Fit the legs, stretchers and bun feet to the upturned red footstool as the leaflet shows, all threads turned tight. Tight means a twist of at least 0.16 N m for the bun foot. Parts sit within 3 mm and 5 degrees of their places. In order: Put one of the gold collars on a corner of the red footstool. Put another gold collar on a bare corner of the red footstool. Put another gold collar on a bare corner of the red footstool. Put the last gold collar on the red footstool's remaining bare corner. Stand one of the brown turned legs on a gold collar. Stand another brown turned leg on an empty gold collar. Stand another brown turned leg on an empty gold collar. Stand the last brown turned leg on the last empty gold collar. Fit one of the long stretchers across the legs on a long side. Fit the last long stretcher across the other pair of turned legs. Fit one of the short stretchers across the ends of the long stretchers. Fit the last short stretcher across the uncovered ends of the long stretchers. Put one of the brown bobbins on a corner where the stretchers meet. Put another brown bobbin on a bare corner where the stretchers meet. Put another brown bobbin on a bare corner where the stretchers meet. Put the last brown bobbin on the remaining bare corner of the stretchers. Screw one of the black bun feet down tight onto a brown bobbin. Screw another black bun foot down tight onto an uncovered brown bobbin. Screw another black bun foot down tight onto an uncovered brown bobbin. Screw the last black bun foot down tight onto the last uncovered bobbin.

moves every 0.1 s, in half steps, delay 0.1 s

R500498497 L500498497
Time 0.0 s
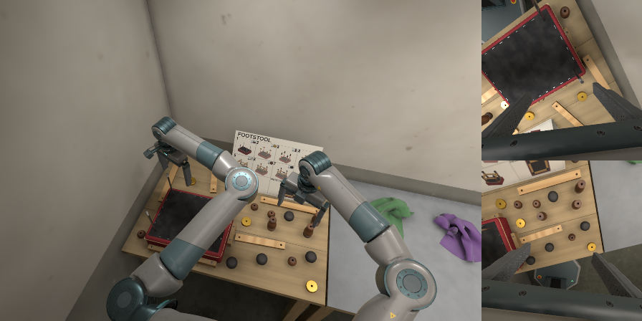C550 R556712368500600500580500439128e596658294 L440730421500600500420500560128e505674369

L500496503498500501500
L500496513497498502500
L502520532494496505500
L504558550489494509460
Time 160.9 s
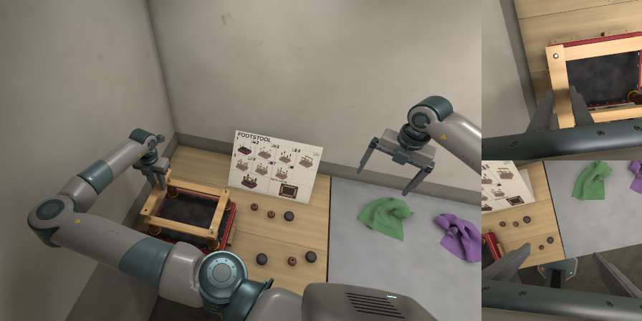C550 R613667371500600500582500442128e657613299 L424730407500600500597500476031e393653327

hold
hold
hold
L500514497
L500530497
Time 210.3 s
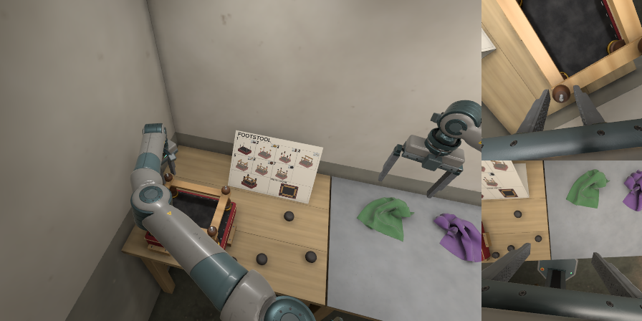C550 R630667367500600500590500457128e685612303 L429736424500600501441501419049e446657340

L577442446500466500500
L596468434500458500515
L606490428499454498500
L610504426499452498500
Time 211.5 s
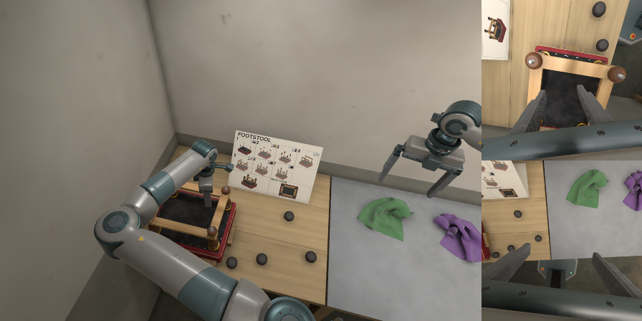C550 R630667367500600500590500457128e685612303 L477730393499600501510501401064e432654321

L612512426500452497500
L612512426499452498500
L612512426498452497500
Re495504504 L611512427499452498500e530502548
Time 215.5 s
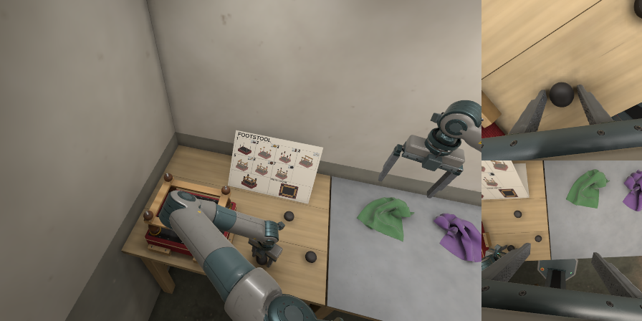C550 R630667367500600500590500457128e685613303 L531792356500600500580500440062e460678350

L500498497500500500460
L502498499500500500490
L502498499500500500490
L502498499500500500490
hold
hold
L500498497
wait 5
L499498496
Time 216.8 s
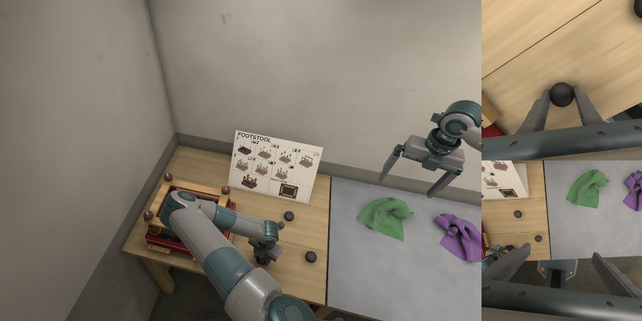C550 R630667367500600500590500457128e685613303 L531792356500600500580500440048e460678350

hold
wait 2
L500476497e497484502
L502448499
L503410500
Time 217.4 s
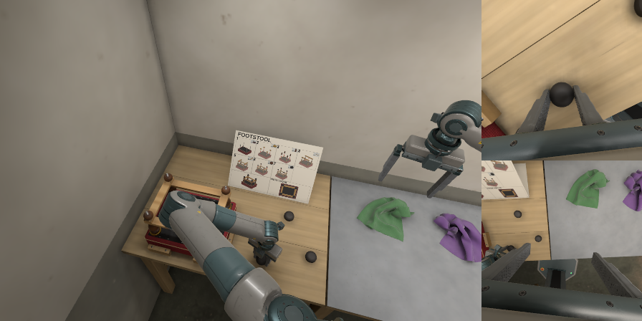C550 R630667367500600500590500457128e685613303 L531791356500600500580500440048e460678350

L501382502
L502366503
L501362504
L501360504e476444486
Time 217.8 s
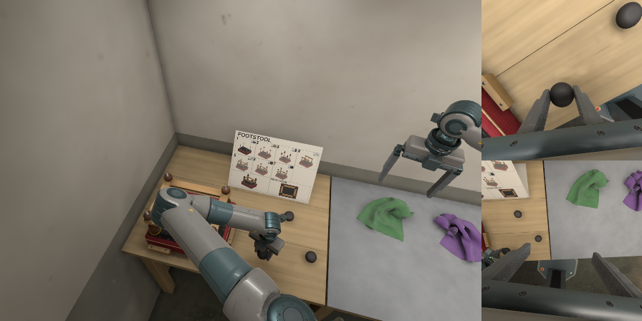C550 R630667367500600500590500457128e685613303 L531774356500600500580500440048e454670347

L501360507e480444488
L501360507
L495360507498498501500
L481364508498490501500
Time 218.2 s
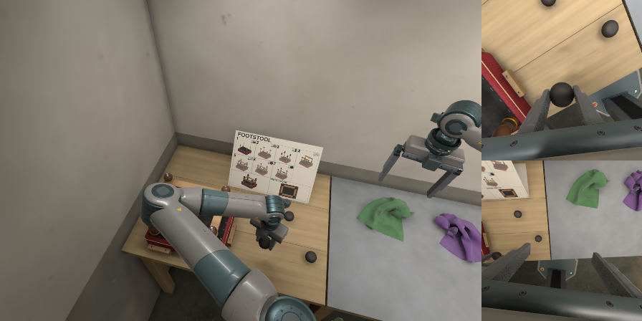C550 R630667367500600500590500457128e685613303 L531750358500600500580500441048e450660344

L461372508498482501500
L433392512500472500500
L410416513500462500500
L394444515500456500500
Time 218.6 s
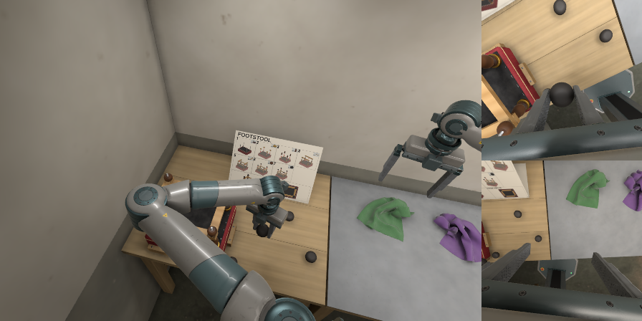C550 R630667367500600500590500457128e685613303 L525728360500600500585500448048e443654337

L388466513498452501500
L386484514500452503500
L388496513500452503500
L388502513501452502500
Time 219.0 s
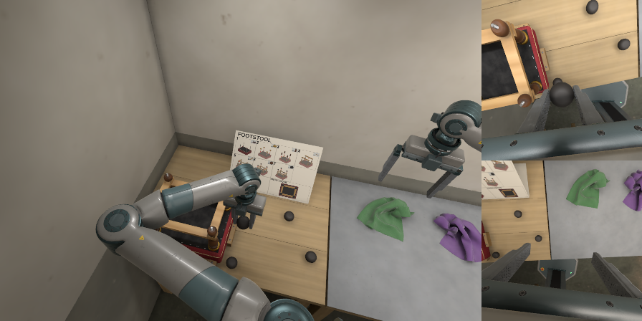C550 R630667367500600500590500457128e685613303 L506721363501600500596499473048e432654321

Re497502502 L386506511501452502500e465512421
L386506511501452502500e471516426
L386508511501454502500
L386508511501454502500
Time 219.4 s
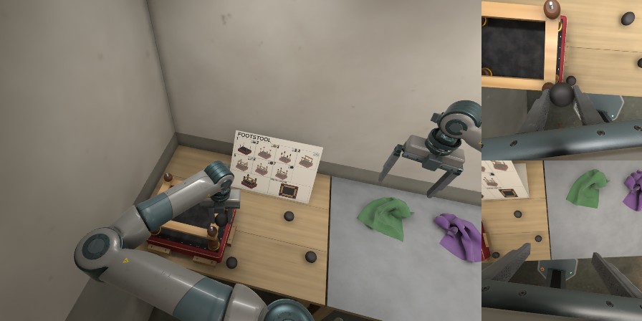C550 R630667367500600500590500457128e685613303 L487722366500600500600500501048e426656306

L386508511501452502500
L386506511501452502500
L386506511501452502500
L386506511501452502500e493506465
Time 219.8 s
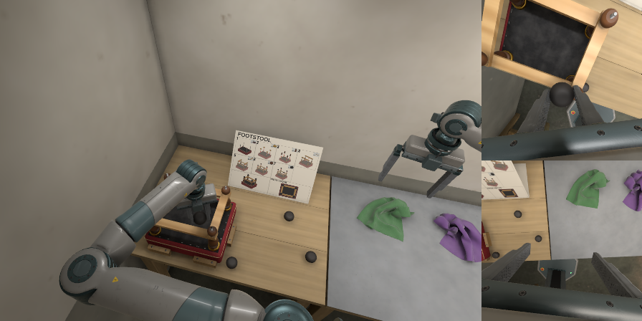C550 R630667367500600500590500457128e685613303 L467724368501600500596500529048e422657295

L388506510501452502500e494506474
L388506510501452502500e497510480
L388508510500454503500
L386508511500454503500
